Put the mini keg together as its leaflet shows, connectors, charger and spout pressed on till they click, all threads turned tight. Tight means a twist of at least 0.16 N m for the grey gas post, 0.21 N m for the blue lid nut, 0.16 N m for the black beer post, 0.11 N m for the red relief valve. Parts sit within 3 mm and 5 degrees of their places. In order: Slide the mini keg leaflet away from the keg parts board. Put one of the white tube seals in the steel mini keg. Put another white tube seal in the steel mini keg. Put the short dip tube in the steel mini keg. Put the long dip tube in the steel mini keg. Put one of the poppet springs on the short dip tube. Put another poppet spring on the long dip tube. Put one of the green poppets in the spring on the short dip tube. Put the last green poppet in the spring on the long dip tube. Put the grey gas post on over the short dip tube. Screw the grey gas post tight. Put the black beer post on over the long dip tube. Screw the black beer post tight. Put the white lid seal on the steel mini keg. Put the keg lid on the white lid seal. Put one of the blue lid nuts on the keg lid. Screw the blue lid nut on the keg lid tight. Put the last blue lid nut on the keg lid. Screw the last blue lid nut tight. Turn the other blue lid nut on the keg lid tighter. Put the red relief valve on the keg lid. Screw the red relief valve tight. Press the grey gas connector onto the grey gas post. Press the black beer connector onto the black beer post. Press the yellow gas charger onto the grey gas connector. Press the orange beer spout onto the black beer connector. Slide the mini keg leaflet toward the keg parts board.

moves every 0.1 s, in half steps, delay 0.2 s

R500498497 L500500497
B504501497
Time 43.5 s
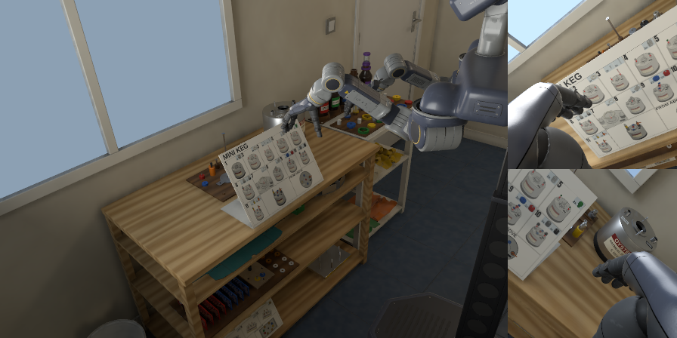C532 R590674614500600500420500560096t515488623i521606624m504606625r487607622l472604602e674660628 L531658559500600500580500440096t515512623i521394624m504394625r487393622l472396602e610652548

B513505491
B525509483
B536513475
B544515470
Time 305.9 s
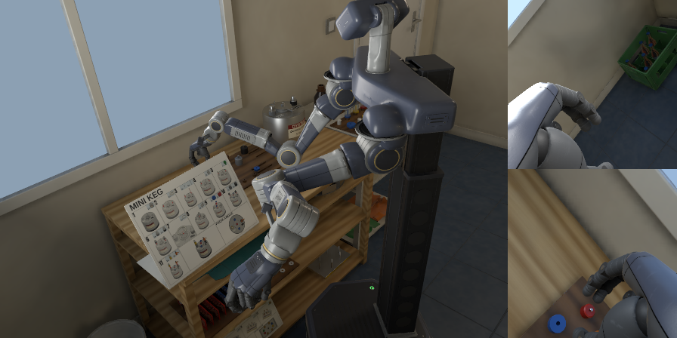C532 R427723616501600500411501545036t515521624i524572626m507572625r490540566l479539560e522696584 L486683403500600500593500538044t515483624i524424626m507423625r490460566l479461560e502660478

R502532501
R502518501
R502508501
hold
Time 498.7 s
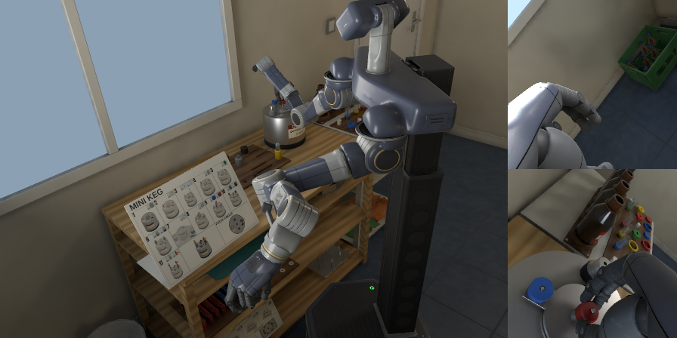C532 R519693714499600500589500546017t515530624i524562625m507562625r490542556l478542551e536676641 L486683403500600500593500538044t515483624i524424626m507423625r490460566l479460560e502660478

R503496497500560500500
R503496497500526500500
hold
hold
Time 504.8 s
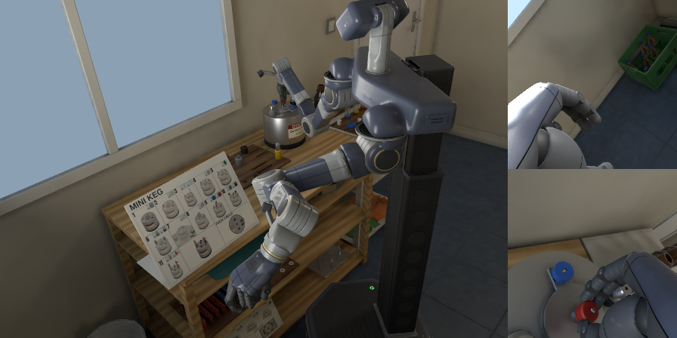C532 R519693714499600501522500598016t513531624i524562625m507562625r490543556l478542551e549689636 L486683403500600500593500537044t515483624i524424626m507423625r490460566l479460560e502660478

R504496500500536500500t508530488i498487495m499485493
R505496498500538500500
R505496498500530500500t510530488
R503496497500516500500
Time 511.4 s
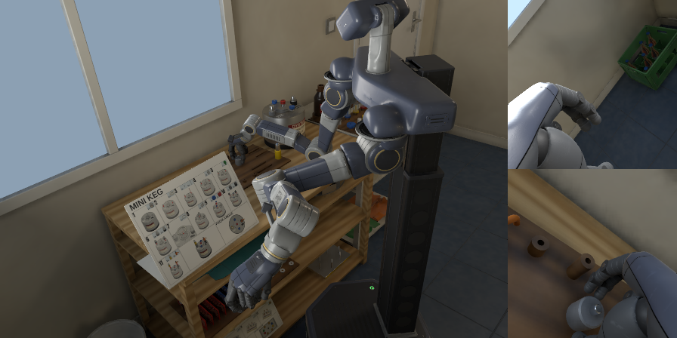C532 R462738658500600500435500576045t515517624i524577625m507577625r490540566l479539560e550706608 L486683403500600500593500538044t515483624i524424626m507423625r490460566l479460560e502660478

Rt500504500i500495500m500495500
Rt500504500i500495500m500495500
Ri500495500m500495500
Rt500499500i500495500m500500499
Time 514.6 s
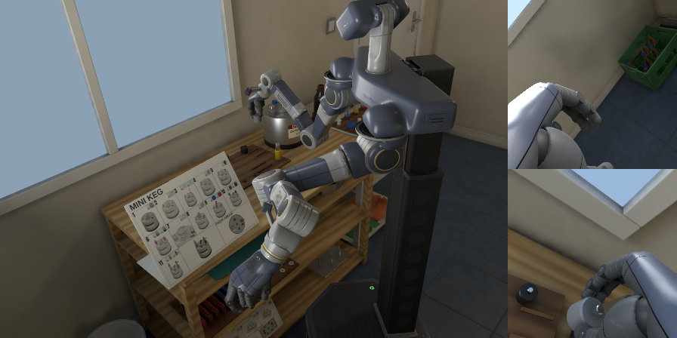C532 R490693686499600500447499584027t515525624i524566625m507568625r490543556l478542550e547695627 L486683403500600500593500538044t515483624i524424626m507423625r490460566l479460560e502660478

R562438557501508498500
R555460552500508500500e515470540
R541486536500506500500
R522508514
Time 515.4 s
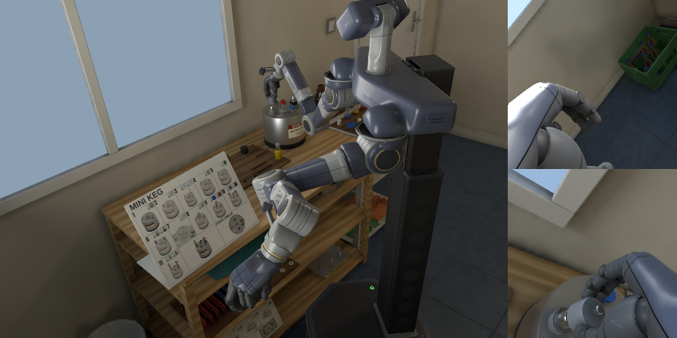C532 R505683701500600500452500588027t515525624i524566625m507568625r490543556l478542550e550689637 L486682403500600500593500538044t515483624i524424626m507423625r490460566l479460560e502660478

hold
hold
R499506497503500499500
R496514494505500498500
R498516495
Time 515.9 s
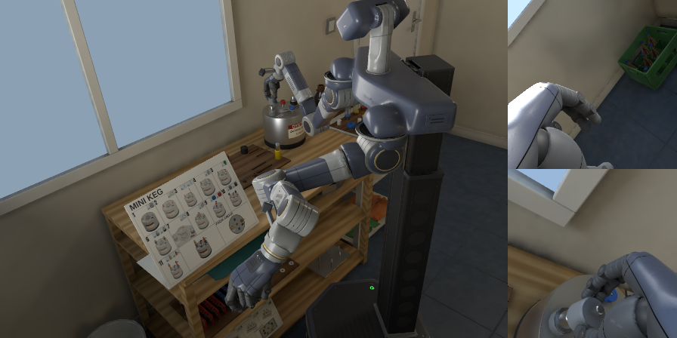C532 R506684701500600501453499588027t515525624i524566625m507568625r490543556l478542550e551690636 L486682403500600500593500538044t515483624i524424626m507423625r490460566l479460560e502660478

R501514498
R503514499
R503516499
R503518499
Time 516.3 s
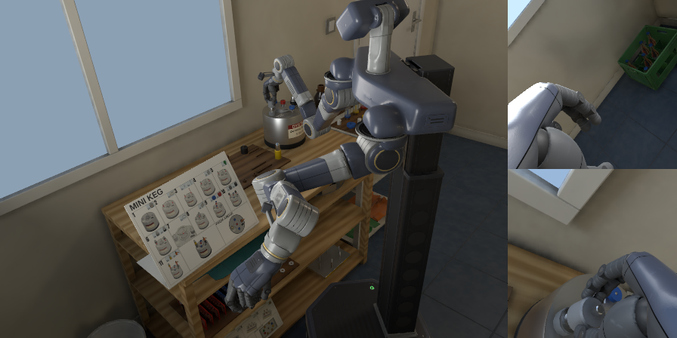C532 R505688701501600503452498588027t515525624i524566625m507568625r490543556l478542550e551692634 L486683403500600500593500538044t515483624i524424626m507423625r490460566l479460560e502660478

R503520499
R503520499
R503520499
R503522499
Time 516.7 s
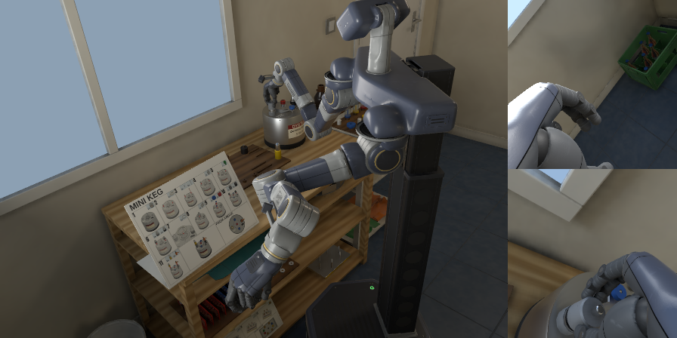C532 R505690701501600503452497588027t514525624i524566625m507568625r490543556l478542550e552693632 L486683403500600500593500538044t515483624i524424626m507423625r490460566l479460560e502660478

R503526499
R503530499
R503530499
R503524499
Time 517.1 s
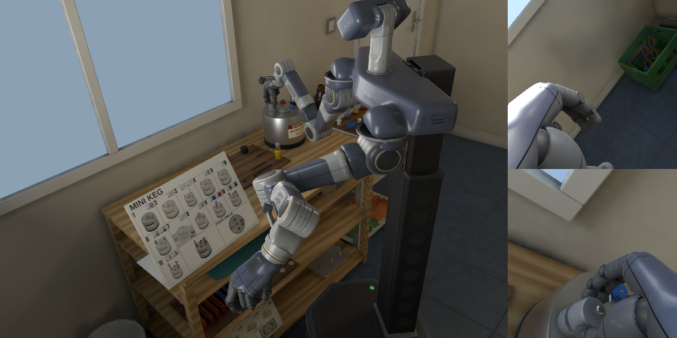C532 R505692700500600504452496588027t514525624i524566625m507568625r490543556l478542550e552694631 L486683403500600500593500538044t515483624i524424626m507423625r490460566l479460560e502660478

hold
R503514499
R503504499
R503496499
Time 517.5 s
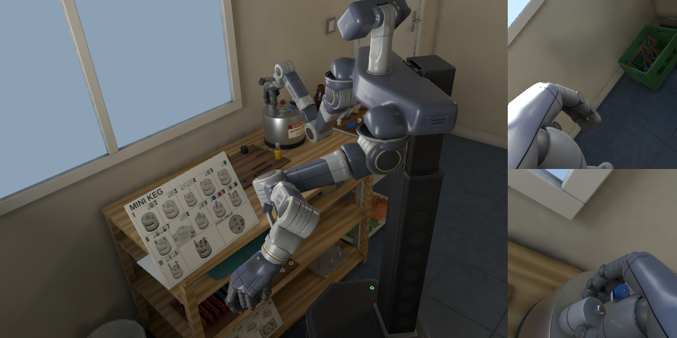C532 R505692700500600504453497588027t514525624i524566625m507568625r490543556l478542550e552694631 L486683403500600500593500538044t515483624i524424626m507423625r490460566l479460560e502660478

R503490499
R503488499
hold
hold
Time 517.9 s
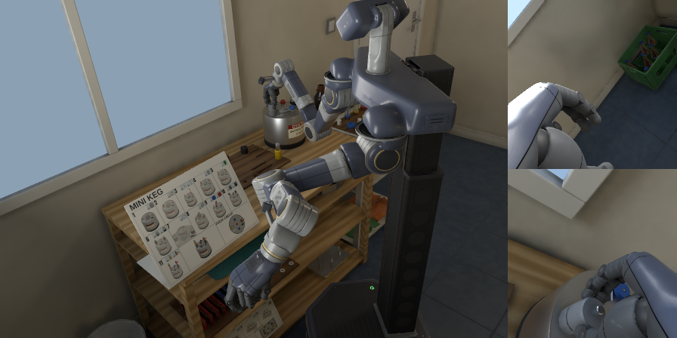C532 R505692701501600502452499588027t514525624i524566625m507568625r490543556l478542550e552693632 L486682403500600500593500538044t515483624i524424626m507423625r490460566l479460560e502660478

R503496497
R503496497500500500500
hold
hold
Rt502521494i499490497m499489496
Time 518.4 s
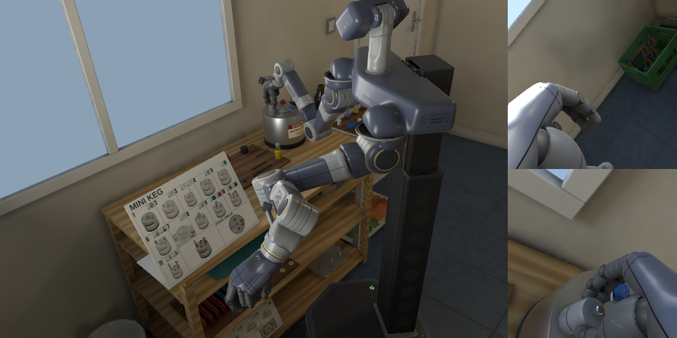C532 R505692701501600502452498588027t514525624i524566625m507568626r490543556l478542550e552693632 L486682403500600500593500538044t515483624i524424626m507423625r490460566l479460560e502660478

Rt500504500i500498500m500498500
Rt500499500i500501500m500501500
Rt500498500i500503500m500502500
Rt500497499i499503499m500503499
Rt500494499i499506499m500505499r500499501l500499501
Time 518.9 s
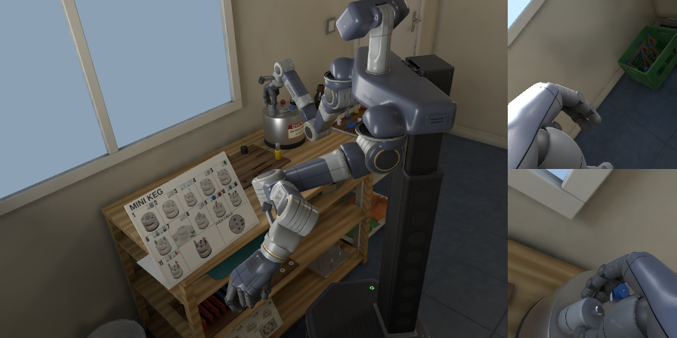C532 R505691701501600502452498588032t514523625i524568626m506570626r490543556l478542550e552693632 L486682403500600500593500538044t515483624i524424626m507423625r490460566l479460560e502660478

Rt500493500i500509500m500508500r500499502l501497503
Rt501496500i500507500m500505500r500498506l500499504
R501500498i500503500m500502500r500499504l501498504
Rr500499506l501499505
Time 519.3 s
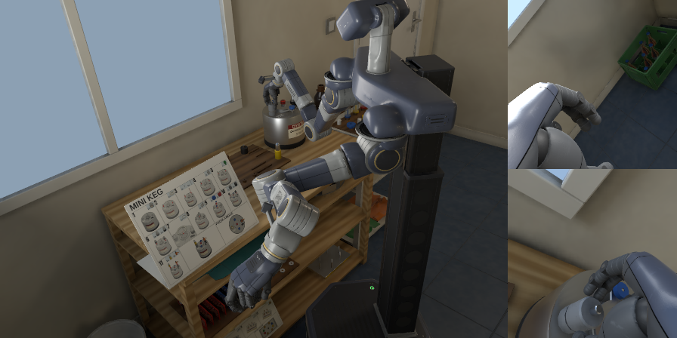C532 R505691700501600502452498588046t515516624i524577625m506578625r490541560l478540554e552693632 L486683403500600500593500538044t515483624i524424626m507423625r490460566l479460560e502660478

Rr500499505
Rl500500503
R503490499
R503468499r500500501l500500501
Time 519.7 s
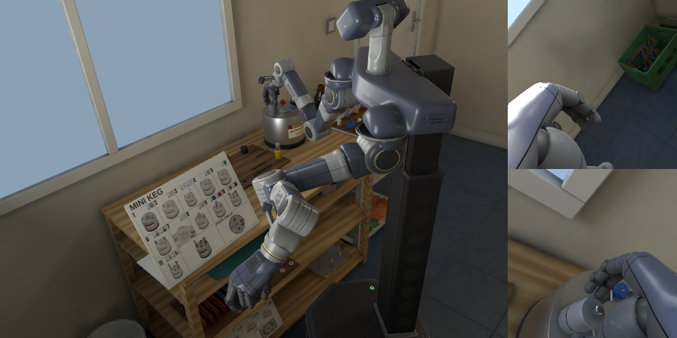C532 R505691700501600502452499588046t515516624i523577625m506577625r490540565l479539558e551693632 L486683403500600500593500538044t515483624i524424626m507423625r490460566l479460560e502660478

R497452497
R484456491
R469482486500496500500
R453528478500494500500
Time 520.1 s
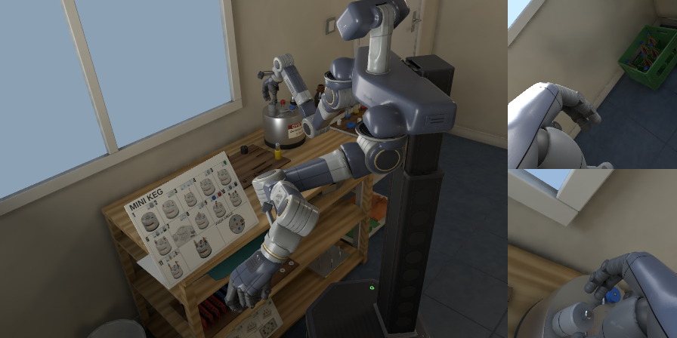C532 R502683699501600502452498588046t515516624i523577625m506577625r490540566l479539559e549689636 L486682403500600500593500538044t515483624i524424626m507423625r490460566l479460560e502660478

R442564473499494502500
R438578472499494502500
R438578472499494502500
R436578471499494502500
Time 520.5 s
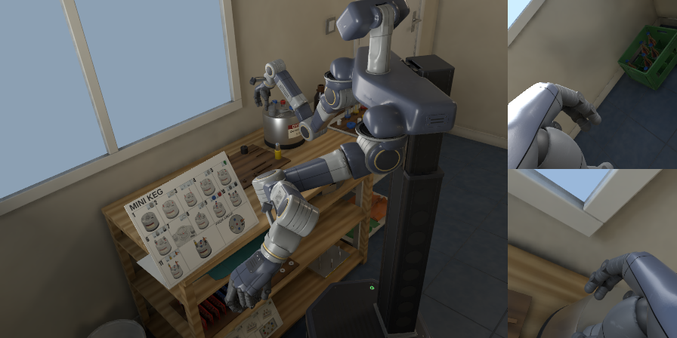C532 R489697694501600502448499585046t515516624i523577625m506577625r490540566l479539559e547694630 L486683403500600500593500538044t515483624i524424626m507423625r490460566l479460560e502660478

R438576472500494500500
R438576472500494500500
R440576472499494502500e495510482
R449572477499496502500
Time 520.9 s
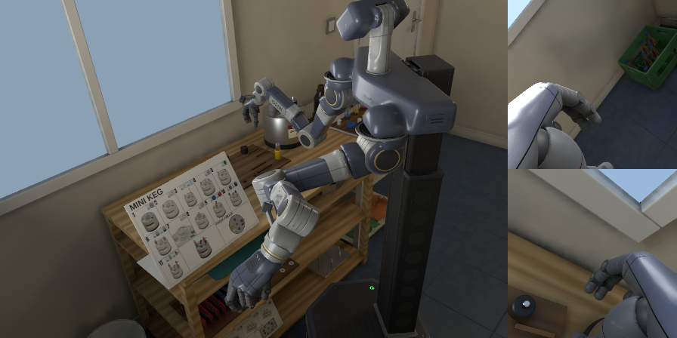C532 R475714688501600501444500583046t515516624i523577625m506577625r490540566l479539559e545698623 L486683403500600500593500538044t515483624i524424626m507423625r490460566l479460560e502660478

R463560481499496502500
R481544489
R494528495
R501516498
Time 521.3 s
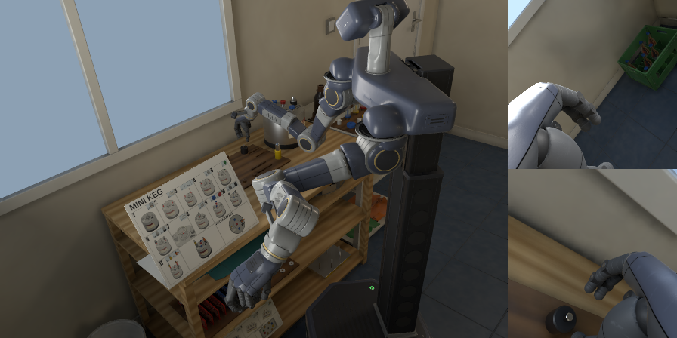C532 R468726684500600500442500582046t515516624i523577625m506577625r490540566l479539559e544699620 L486683403500600500593500537044t515483624i524424626m507423625r490460566l479460560e502660478

R503508499
hold
hold
hold
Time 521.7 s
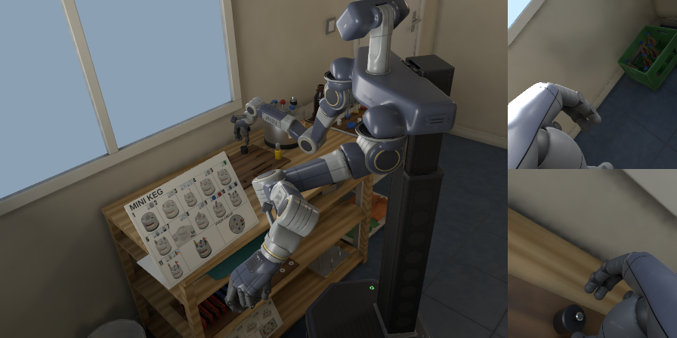C532 R468728684500600500442500582046t515516624i523577625m506577625r490540566l479539559e545700620 L486683403500600500593500538044t515483624i524424626m507423625r490460566l479460560e502660478

hold
hold
R502496501
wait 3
R502518496
R503538495
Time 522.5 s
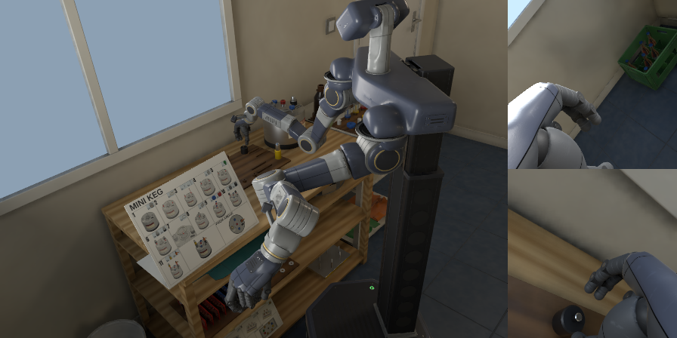C532 R468728685500600500442500582046t515516624i523577625m506577625r490540566l479539559e545700620 L486683403500600500593500538044t515483624i524424626m507423625r490460566l479460560e502660478

R503542497
R503532499
R503520499
R501510498
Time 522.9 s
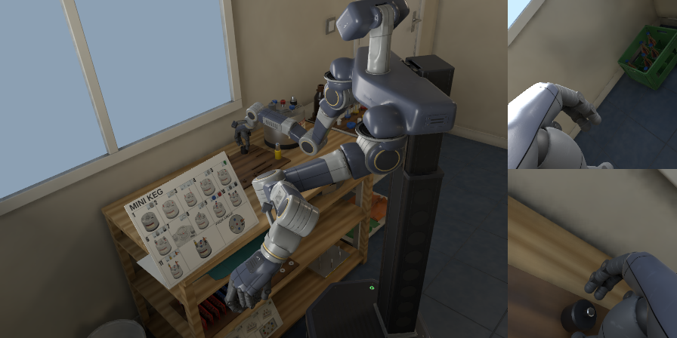C532 R468737684500600500442500582046t515516624i523577625m506577625r490540566l479539559e546701618 L486683403500600500593500538044t515483624i524424626m507423625r490460566l479460560e502660478

hold
R503500499
hold
hold
Rt500504501i500497501m500496500
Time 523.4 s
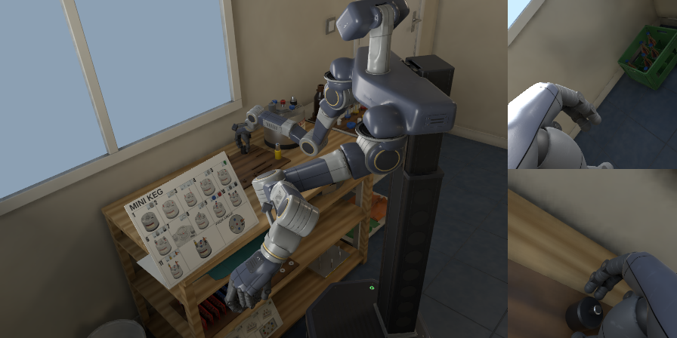C532 R468738684500600500442500582046t515516624i523577625m506577625r490540566l479539559e546701617 L486683403500600500593500538044t515483624i524424626m507423625r490460566l479460560e502660478

R501498498i500496501m500495500
Rt500505500i500496500m500495500
Rt500505500i500494500m500495500
Rt500505500i500494500m500495500
Rt500504500i500495500m500495500
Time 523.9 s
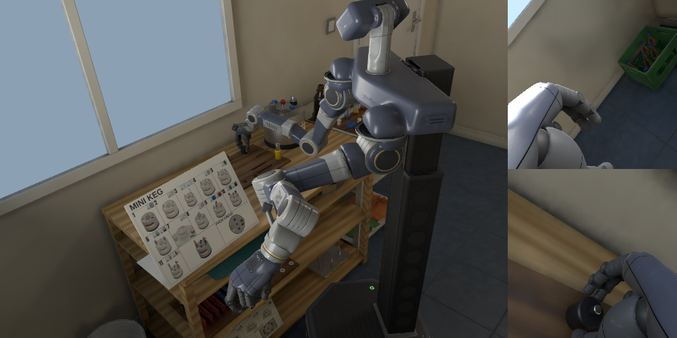C532 R468738684500600500442500582035t515521625i523572625m506571625r490540566l479539559e546701617 L486683403500600500593500538044t515483624i524424626m507423625r490460566l479460560e502660478

Rt500500499i500494500m500499500
Rt500508498i500496499m500497499
Rt501522494i499491497m499491496r500500498l500501498
Rt503532490i498487496m499486495r500500497l501500497
